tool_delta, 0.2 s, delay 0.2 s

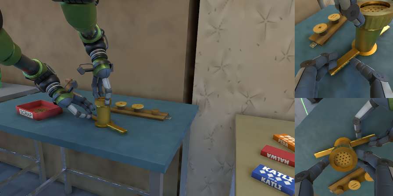R -167 223 758, 1 100 1, -56 0 83, 54, tips 0 -38 145, 12 33 146, -12 33 146. L -237 297 804, 76 61 22, 11 21 -97, 29, tips 0 24 146, 12 -23 146, -12 -23 147. Base. Camera 328, 0 28 96, 100 -1 0

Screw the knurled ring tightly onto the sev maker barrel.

R497499501501500626485t500520496i500485497m500485496 L495501504499498498502t500500500i500500500m500497502 B500500500
